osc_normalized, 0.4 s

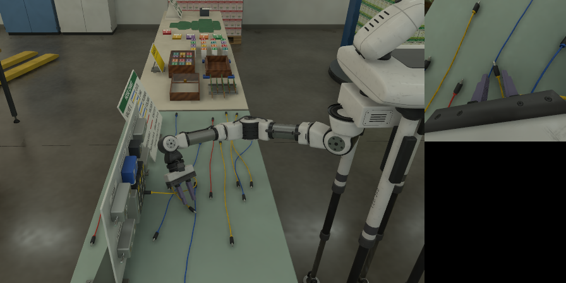R 802 60 41, -34 47 -82, 82 57 -2, 29. Base. Camera 763 1075 939, -4 -85 -53, -100 4 1

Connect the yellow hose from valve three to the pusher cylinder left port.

[0.028, 0.050, -0.109, -0.002, 0.000, -0.012, 0.47, 0.000, 0.000, 0.000]
